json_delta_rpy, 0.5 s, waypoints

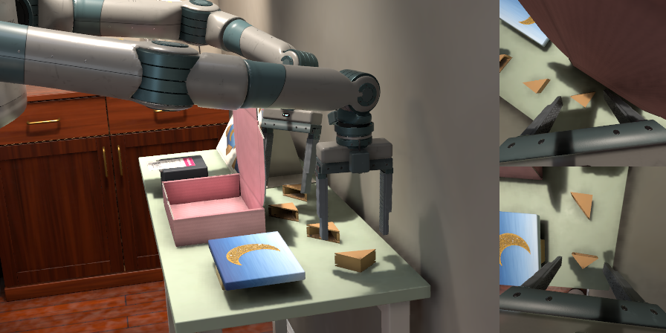R 798 -146 74, -2 0 -100, 98 18 -2, 102. L 668 124 79, -16 -22 -96, -83 56 0, 102. Base. Camera 695 -1416 580, -6 96 -28, 100 5 -5

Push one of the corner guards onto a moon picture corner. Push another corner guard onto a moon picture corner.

{"right": {"position": {"x": 4.2, "y": 2.8, "z": -57.2}, "rotation": {"roll": -0.1, "pitch": -0.6, "yaw": -0.7}}, "left": {"position": {"x": 0.3, "y": -0.4, "z": -56.7}, "rotation": {"roll": -0.5, "pitch": 0.0, "yaw": 2.1}}, "base": {"forward": 0.1, "left": 0.0, "turn_left": 0.0}}
